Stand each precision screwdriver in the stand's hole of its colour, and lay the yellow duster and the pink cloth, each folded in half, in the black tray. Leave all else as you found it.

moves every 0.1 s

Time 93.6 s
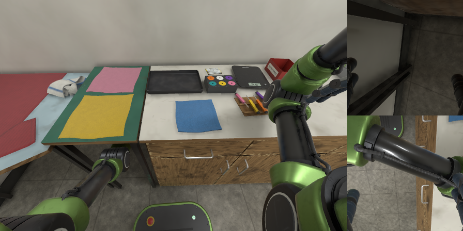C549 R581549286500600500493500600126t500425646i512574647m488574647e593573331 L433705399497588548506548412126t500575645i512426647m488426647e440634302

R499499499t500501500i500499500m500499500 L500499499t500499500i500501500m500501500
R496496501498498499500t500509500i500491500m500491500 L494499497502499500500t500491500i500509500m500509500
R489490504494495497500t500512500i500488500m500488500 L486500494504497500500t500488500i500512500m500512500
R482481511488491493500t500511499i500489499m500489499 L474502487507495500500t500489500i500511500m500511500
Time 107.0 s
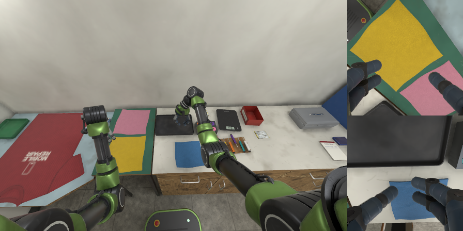C549 R514676383501599484599500510019t500481645i512517646m488517646e545634308 L409656347500600499429500570066t500542645i512459646m488459646e437654269

R500499499
hold
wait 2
R501499498 L500499498
hold
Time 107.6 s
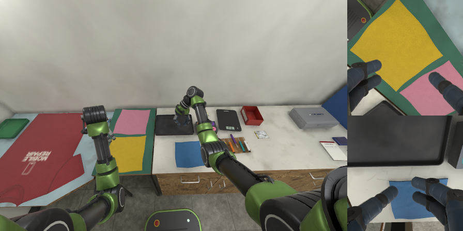C549 R514676383502599484599500511019t500481645i512517646m488517646e545634309 L409656347500600499429500570066t500542645i512459646m488459646e437654269

hold
hold
hold
B500494500
B499485499
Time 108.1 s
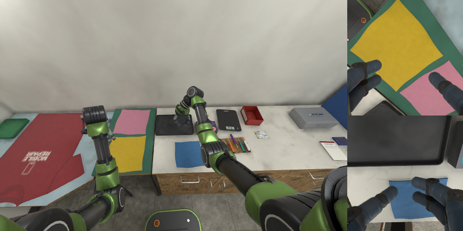C549 R514676383502599484599500511019t500481645i512517646m488517646e546634309 L409656347500600499429501570066t500542645i512459646m488459646e438654269

B498473498
B497463497
B496454496
B495447496
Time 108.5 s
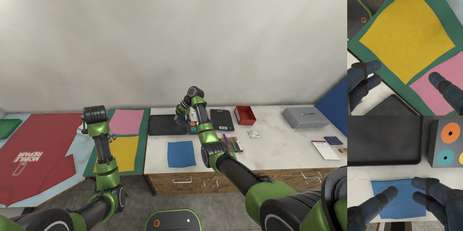C549 R516676382502599484599500511019t500481645i512517646m488517646e550634308 L410656347500600499429501570066t500542645i512459646m488459646e442654269

L501499498 B495441496
B495437496
B495435495
B495434495
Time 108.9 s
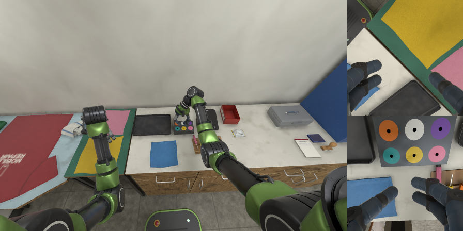C549 R514676383502599484599500511019t500481645i512517646m488517646e545634309 L409656347500600499429501570066t500542645i512459646m488459646e437654269

B495436495
B495439495
B495445496
B496452497
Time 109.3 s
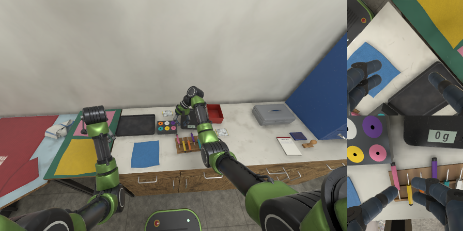C549 R514676382501599484599500511019t500481645i512517646m488517646e547634308 L409656347500600499429500570066t500542645i512459646m488459646e439654269

B497460497
B498470497
B498480498
B499491499
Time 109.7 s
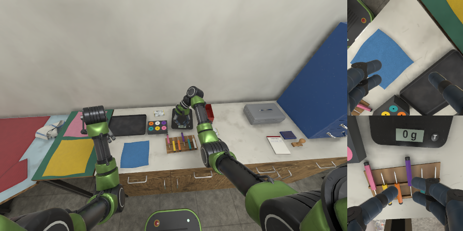C549 R513676383501599484599501511019t500481645i512517646m488517646e543634309 L408655347499600499429500570066t500542645i512459646m488459646e435654269

hold
hold
hold
hold
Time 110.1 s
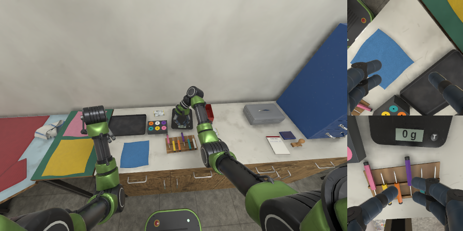C549 R514676383502599484599500511019t500481645i512517646m488517646e545634309 L409656347500600499429501570066t500542645i512459646m488459646e438654269

hold
R504508497499500500500
R504517495498499500500
R505530492497499500500
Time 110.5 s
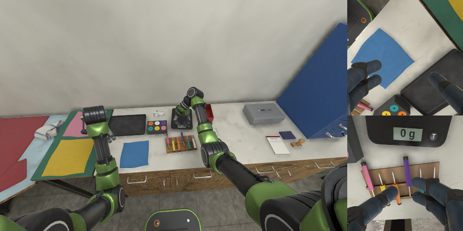C549 R514679382502599483599500511019t500481645i512517646m488517646e544634308 L409656347500600499429500570066t500542645i512459646m488459646e437654269

R505537491497498500500
R505538491497498500500
R505533492497499500500
R504524493
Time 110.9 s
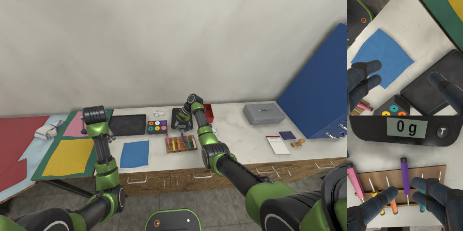C549 R516691379502598479599501513019t500481645i512517646m488517646e546635308 L409656347500600499429500570066t500542645i512459646m488459646e437654269

R502516495
R501508497
hold
hold
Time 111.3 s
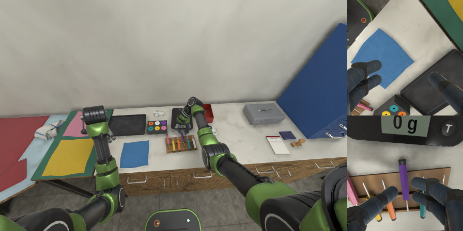C549 R517695378502598478599501513019t500481645i512517646m488517646e546635307 L409656347500600499429500570066t500542645i512459646m488459646e437654269

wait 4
R500499498
hold
hold
R500499499
hold
hold
R500503493500499499500
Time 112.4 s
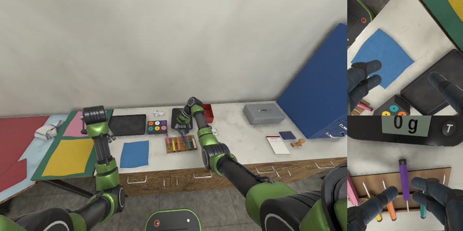C549 R516695378502598478599501513019t500481645i512517646m488517646e546636307 L409656347500600499429500570066t500542645i512459646m488459646e437654269

R501508488
R501514484
R501517485
R501518488
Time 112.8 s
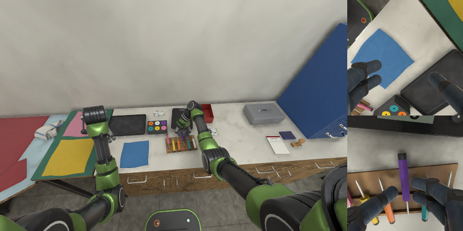C549 R517699374503598478599500514019t500481645i512517646m488517646e546639303 L409656347500600499429500570066t500542645i512459646m488459646e437654269

R501516492
R501512495
R501509496
hold
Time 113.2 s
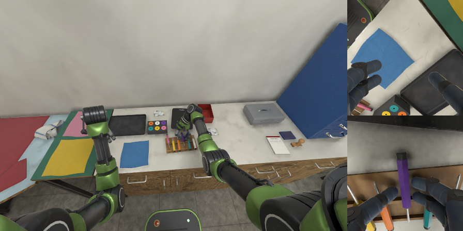C549 R517705372503597478599500514019t500481645i512517646m488517646e546640302 L409656347500600499429500570066t500542645i512459646m488459646e437654269

hold
hold
Rt500504500i500497500m500496500
Rt500505500i500496500
Rm500495500
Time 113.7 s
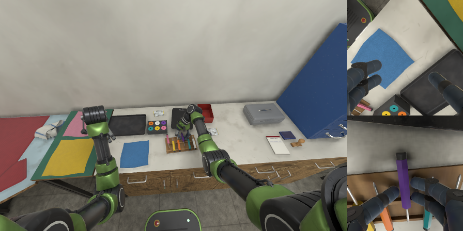C549 R517705372503598478599500514014t500484645i512515646m488515646e546640302 L409656347500600499429500570066t500542645i512459646m488459646e437654269

Rt500505500i500496500m500495500
Rt500499500i500499500m500501500
Rt500503499i500498500m500498499
Rt500507497i500496499m500495498
Rt500510496i500494498m500493497
